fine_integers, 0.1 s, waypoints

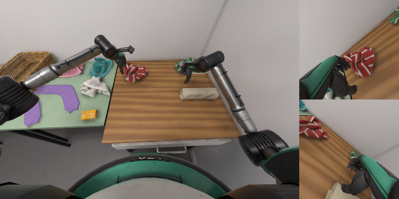R 548 -207 935, 6 1 -100, 100 7 6, 52, tips 15 13 125, 21 80 125, 4 80 125, -13 80 122, -27 83 110. L 622 165 941, 0 -1 -100, -100 1 0, 56, tips 15 -11 124, 21 -82 125, 4 -83 125, -13 -83 122, -27 -84 109. Base. Head 0 52. Camera 104 0 1348, 57 0 -82, 0 -100 0
54834,-20672,93464,21221,22656,696,5231,1499,1295,12463,2081,8041,12540,395,8012,12500,-1253,8047,12182,-2731,8317,10960,62229,16515,94124,22054,-22316,86,5648,1477,-1094,12440,2074,-8204,12496,375,-8280,12519,-1261,-8296,12164,-2750,-8443,10888,0,0,0,-6,8996

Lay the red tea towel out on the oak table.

54804,-20652,93438,21247,22661,672,5210,1506,1305,12465,2079,8041,12540,399,7960,12529,-1248,8023,12183,-2727,8314,10962,62548,16415,93586,22084,-22346,150,5173,1477,-1494,12440,2074,-7704,12496,375,-7880,12518,-1261,-7896,12164,-2750,-7843,10888,7,51,0,-7,8993
